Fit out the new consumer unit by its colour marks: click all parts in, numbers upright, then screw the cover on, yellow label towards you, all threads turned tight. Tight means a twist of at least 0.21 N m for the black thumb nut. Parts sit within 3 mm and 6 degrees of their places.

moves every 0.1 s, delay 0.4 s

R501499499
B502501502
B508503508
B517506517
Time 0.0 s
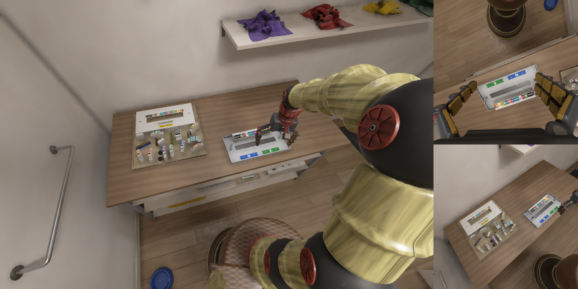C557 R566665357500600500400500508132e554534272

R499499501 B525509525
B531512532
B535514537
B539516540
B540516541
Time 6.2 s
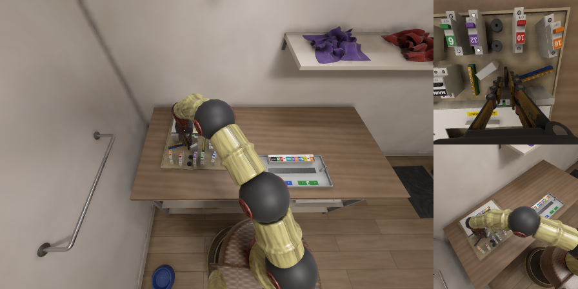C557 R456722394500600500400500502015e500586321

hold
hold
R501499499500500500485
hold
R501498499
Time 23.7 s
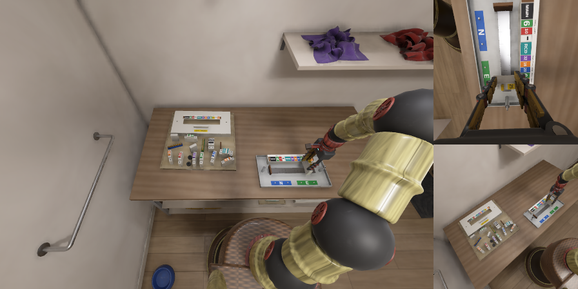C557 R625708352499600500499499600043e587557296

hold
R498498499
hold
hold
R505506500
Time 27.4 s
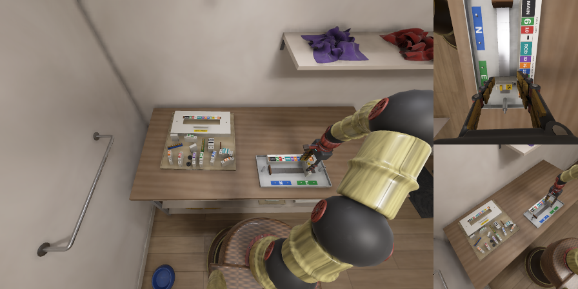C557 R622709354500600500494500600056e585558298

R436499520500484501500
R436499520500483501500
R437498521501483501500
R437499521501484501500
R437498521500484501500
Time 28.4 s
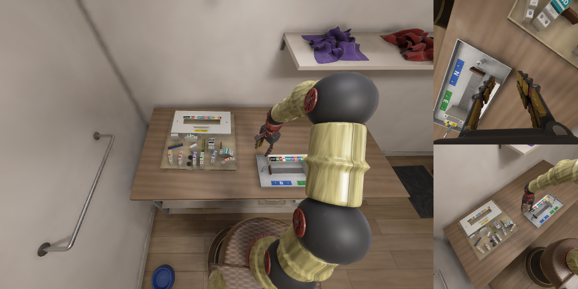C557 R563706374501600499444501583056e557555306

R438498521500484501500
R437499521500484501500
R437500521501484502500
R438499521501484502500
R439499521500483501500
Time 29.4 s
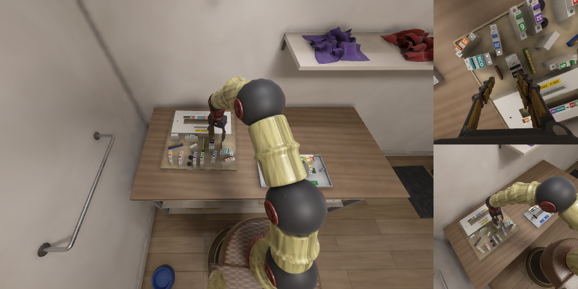C557 R495707397501600499406501535056e522570319

R452499516501487502500
R466498511501491502500
R480498506501495501500
R492497502
hold
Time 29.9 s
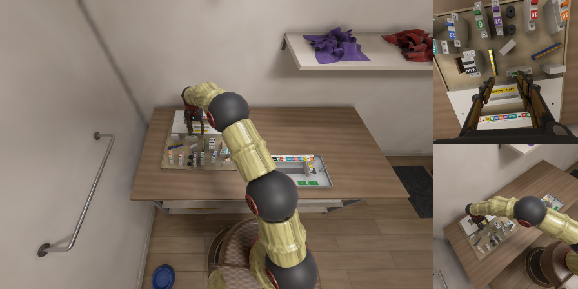C557 R466708406501600499400501508056e507584324

R501498499500500501500
hold
R501499499
hold
hold
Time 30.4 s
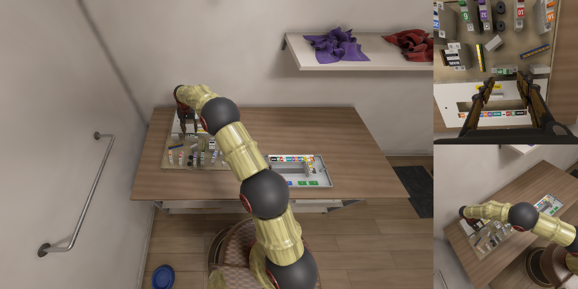C557 R460708408500600500400500504056e504588325

R502497499
R503497498
R503498498
hold
hold
R501498499
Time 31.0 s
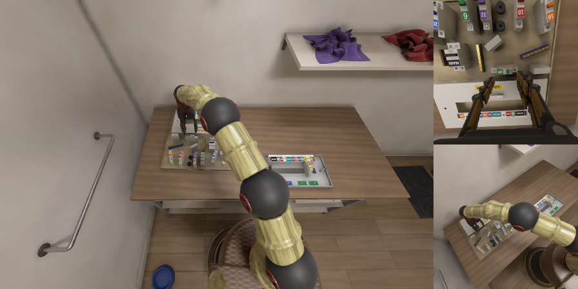C557 R460708409500600500400500504056e504588325

R501499499
R501503499
R502509498
R502515498501500500500
R501516499
R501513499
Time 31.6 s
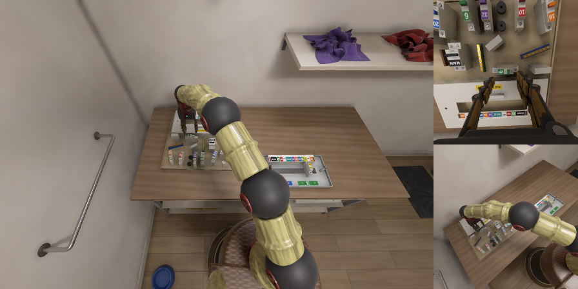C557 R460708409500600500400500504056e504588326

R501508499
hold
hold
hold
hold
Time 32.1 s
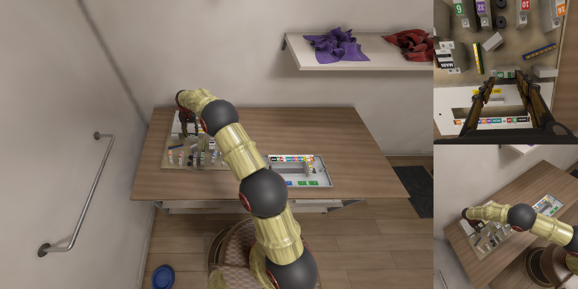C557 R461716408500600500400500504056e503592327

R501498499500501500477
hold
hold
hold
hold
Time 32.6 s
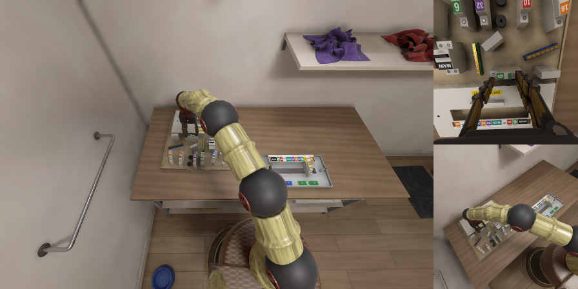C557 R461717408500600500400500504056e503592327

hold
hold
hold
hold
hold
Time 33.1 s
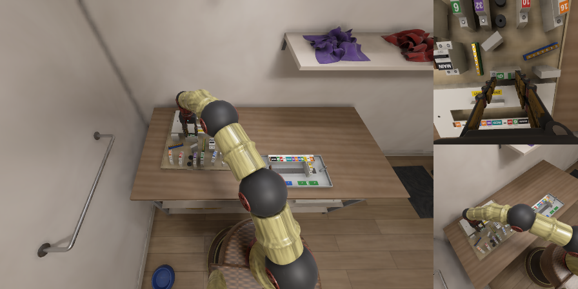C557 R461717408500600500400500505044e503592327

hold
hold
R502489498500499500500
R505477497
R514460494501496500500
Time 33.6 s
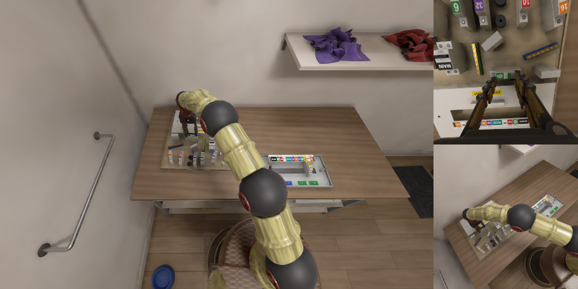C557 R461717408500600500400500505043e503592327

R527451489500492500500
R543451483500488500500
R556460479499485500500
R564476477499483500500
R566489477499482499500
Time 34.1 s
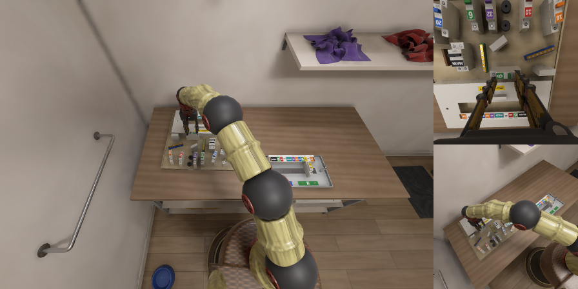C557 R464707407500600501400500500043e506586324

R566498476499481499500
R565499476499481499500
R566498475499481499500
R566498475500482499500
R566498475500482499500
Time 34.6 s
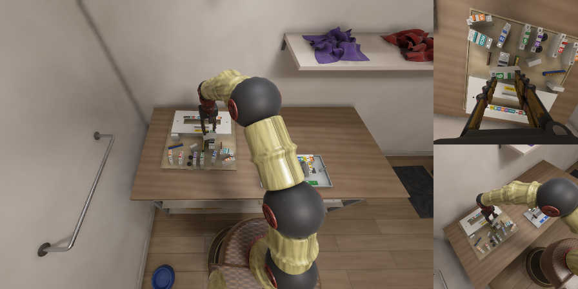C557 R493693397499600501404500472043e521564314

R566499476500481499500
R566499476499481499500
R566499476499481498500
R566499476500482498500
R566499476500482499500
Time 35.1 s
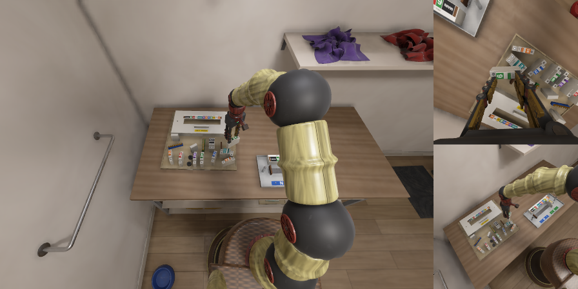C557 R526693385499600501418500442043e537555306

R566498476500481499500
R567499476500481499500
R566499476500481499500
R566499476499482499500
R566498476499482498500
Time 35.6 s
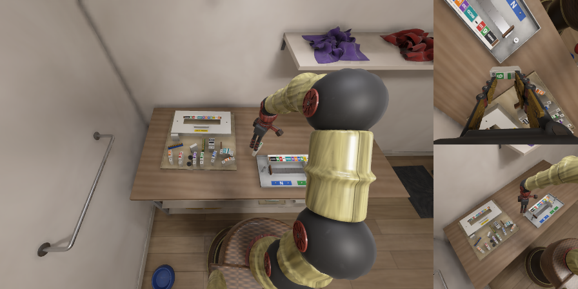C557 R559693374499600501442500419043e552549298

R566499476500481498500
R566503477500481499500
R564508477500482499500
R556521480500484499500
R545532484500487498500
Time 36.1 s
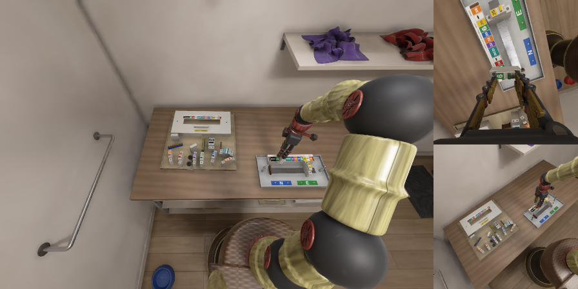C557 R592693362499600500471500404043e566548292

R529532489499492498500
R515523494500496498500
R505510498
Re506501510
R499497500500500500500
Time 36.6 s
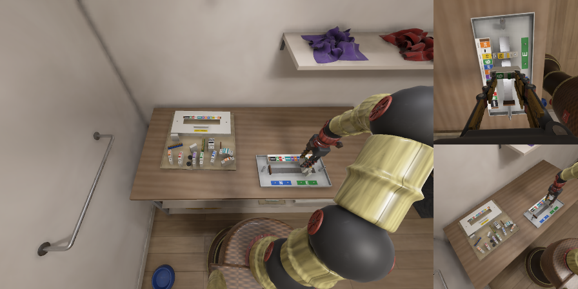C557 R620705352499600500500500400043e583555294

hold
hold
R499499499
hold
R498498499
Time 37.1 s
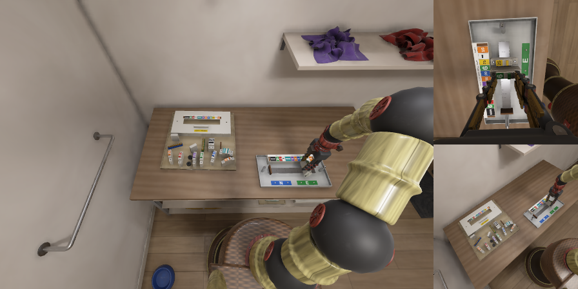C557 R622708351500600500501500400043e585556296

R496498499
hold
hold
hold
R504507500
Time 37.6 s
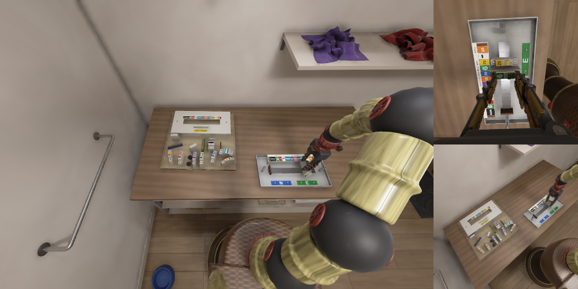C557 R621708351500600500501500400043e585556296

R507515501
R506517501
R502513501
R499511499
R498512498
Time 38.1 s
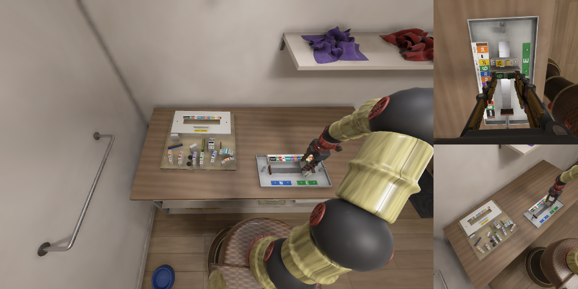C557 R623712352500600500501500400043e587558298

R499513499
R499517499
R499518499
R499516499
R499505499
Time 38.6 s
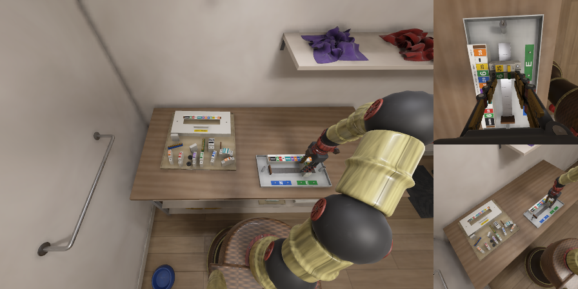C557 R624716353501600500501500400044e589562302

R499495498
R499493498
hold
hold
R499493499500499500512
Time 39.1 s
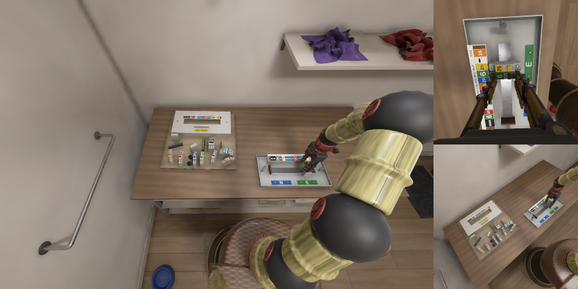C557 R623716353501600500500500400043e588561301

hold
hold
hold
hold
hold
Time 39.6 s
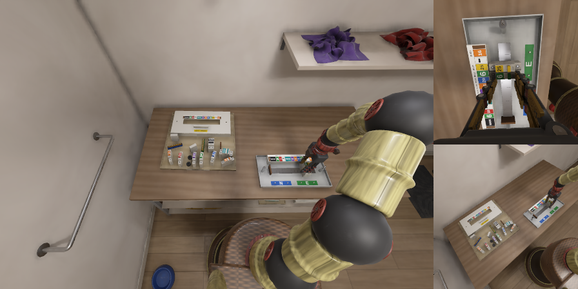C557 R623716351500600500500500400043e588561299

hold
hold
hold
hold
hold
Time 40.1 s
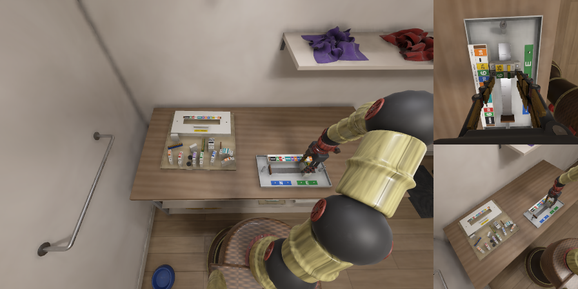C557 R623715352500600500501500400056e588561300

R494490500
R487481501500501500500
R474477503501502500500
R461480504500502500500
R448488506500503500500
R440495509500503500500
R435499509500504501500
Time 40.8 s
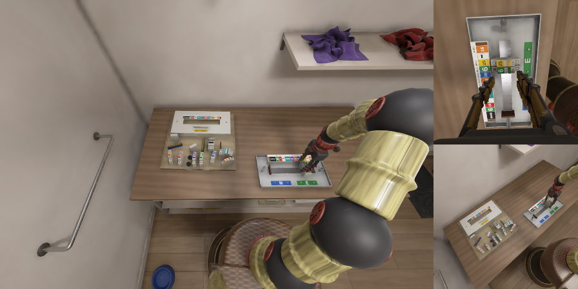C557 R618710353500600500500500400056e583556297

R435499509500504501500
R435499508500504501500
R435499507500503501500
R435499508500503501500
R435498509500504501500
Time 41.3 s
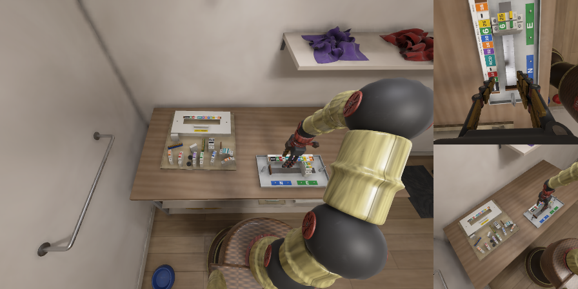C557 R589707357501600500493500400056e568552297

R435499510500504501500
R435499510501504501500
R436499509501503502500
R436499508500503502500
R436500509500504502500
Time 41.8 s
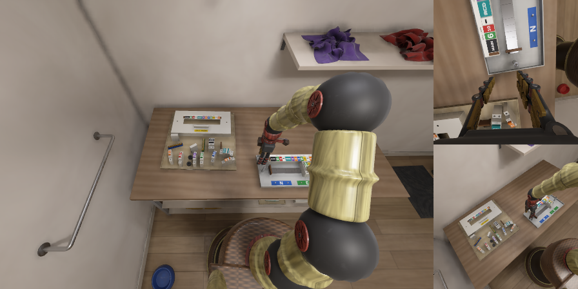C557 R556707362502600499487500401056e552552300

R436501510500504501500
R436501509500504501500
R437502509500504501500
R442501509501503502500
R450500507501502502500
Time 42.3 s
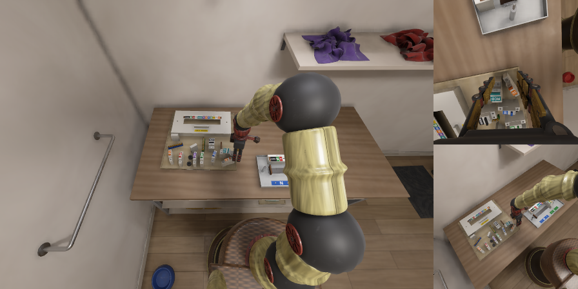C557 R523707367501600500480500402056e536554303

R465499505500502501500
R479499503
R491499501500501501500
hold
hold
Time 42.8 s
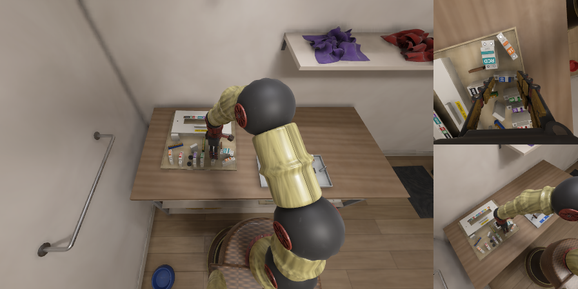C557 R497708370501600500475500403056e524558305

hold
hold
hold
R502499499
R503498499
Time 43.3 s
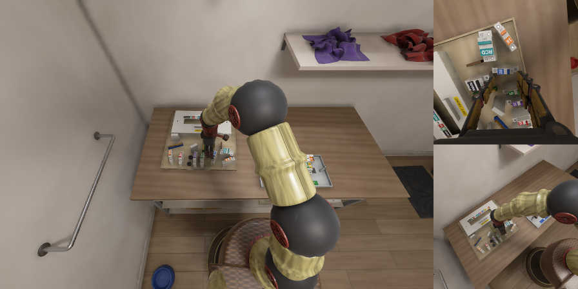C557 R493708371500600500474500403056e521560306

R503498499
hold
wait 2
R501502499
R501507499
R501513499
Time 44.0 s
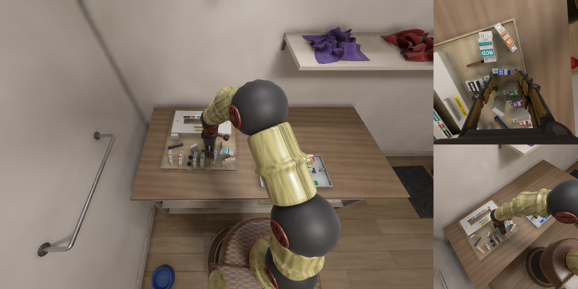C557 R494708371500600500474500403056e521560306

R500516498500500501500
R500514498
R501509498
R501504499
Re496501506
R501498499
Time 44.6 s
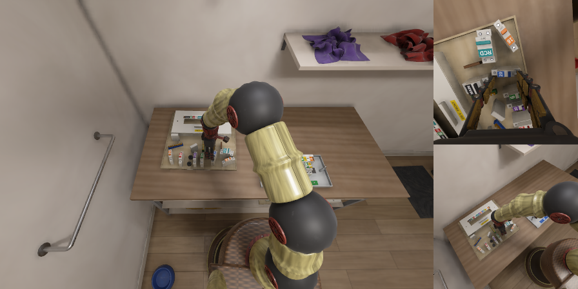C557 R493714371500600500474500403056e520563308

hold
R501498499500500500477
hold
hold
hold
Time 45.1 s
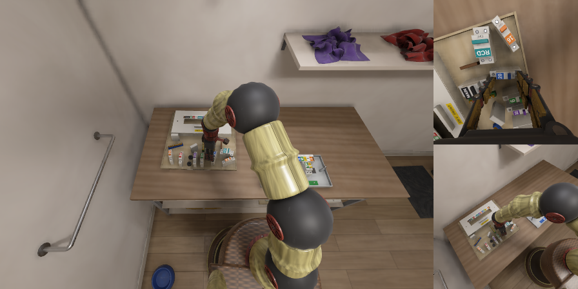C557 R493717371500600500474500403056e520564310

hold
hold
hold
hold
hold
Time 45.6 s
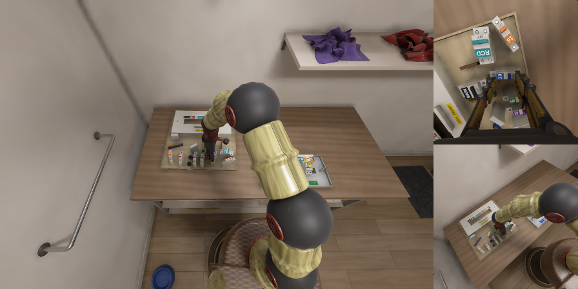C557 R493717371500600500474499403044e520564310

hold
hold
hold
R501489499
R501479499
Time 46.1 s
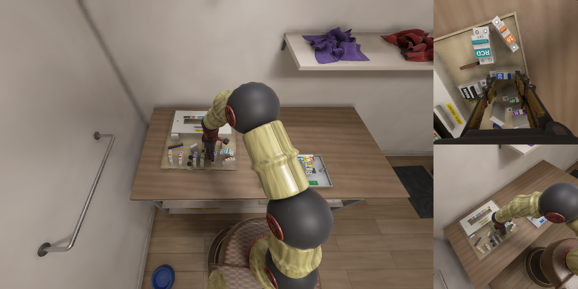C557 R493717371500600500474499403043e520564310

R503464499
R507455497
R518452496500499500500
R530459494500498500500
R545474491500497500500
R557487490500496500500
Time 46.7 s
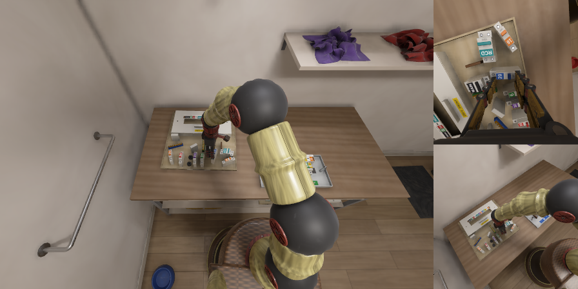C557 R495705371500600500474500403043e523557304

R563496489499496499500
R564498490500496499500
R564499489500496499500
R565499487500496499500
R565498488500496499500
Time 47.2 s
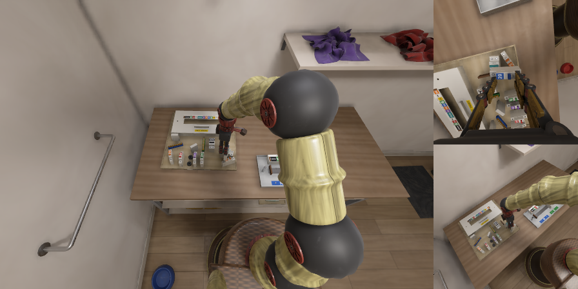C557 R514693368499600500479500402043e533548296

R565499488500496499500
R566499489500496499500
R566499489500496499500
R565499489500496499500
R565499489500497499500
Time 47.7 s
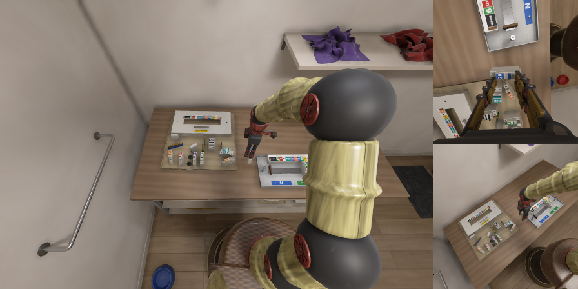C557 R547693363498600500486500401043e547545292

R565499489500497499500
R565499489500496498500
R565504489500496498500
R563512489500496499500
R557524491500496499500
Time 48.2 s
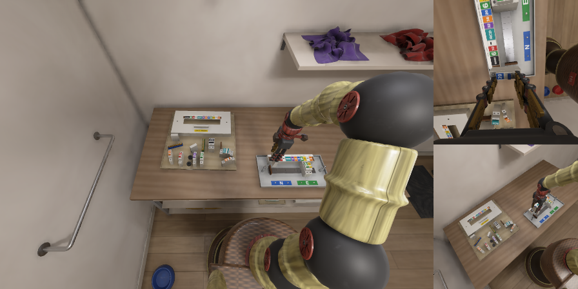C557 R579693357498600500493500400043e561545289

R547533492
R531531494500498498500
R517521497
R505509498
R500502499500500499500
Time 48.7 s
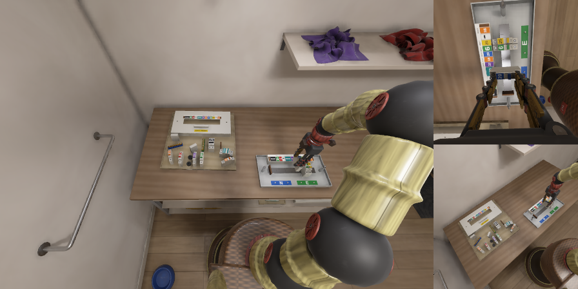C557 R610700353498600500500500400043e576549291

hold
hold
hold
hold
hold
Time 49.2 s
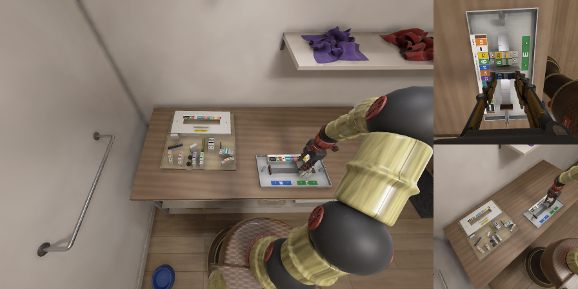C557 R617708351500600500501500400043e583555296

R498498499
hold
hold
hold
R503506500
R507514501500500499500
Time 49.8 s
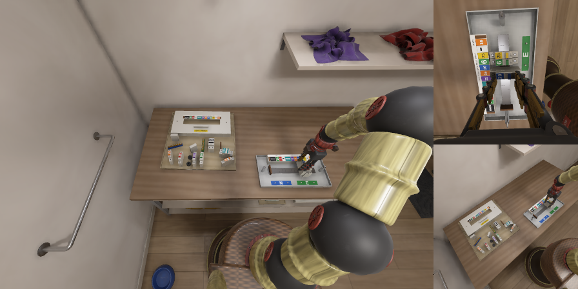C557 R617708351499600500501500400043e583555296

R506517501
R503514501
R500512499
R499512498
R499513499
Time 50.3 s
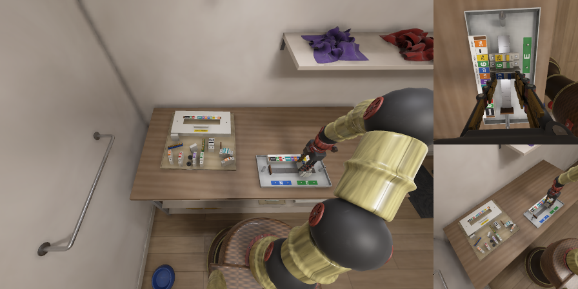C557 R619712352500600499501499400043e584558298

R499517499
R499518499
R499516499
R499505499
R499495499
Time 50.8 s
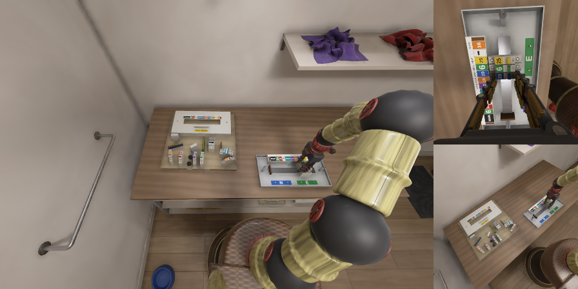C556 R620716354501600500501500400044e587561303

R499493499
hold
hold
R499493499500499500512
hold
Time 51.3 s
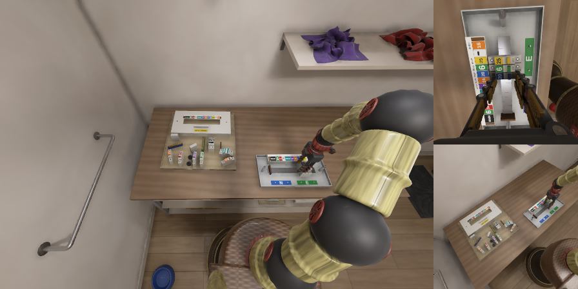C557 R619716352501600500500500400043e585561301

hold
hold
hold
hold
hold
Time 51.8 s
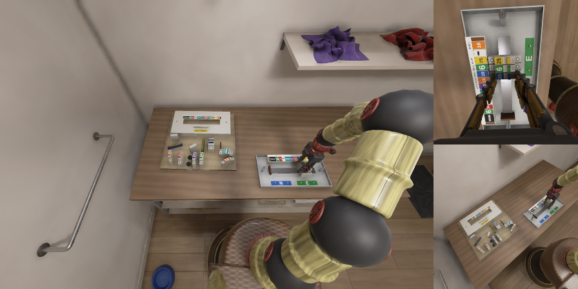C557 R619715352501600500501500400049e585560299

hold
hold
hold
hold
R491489500500503500500
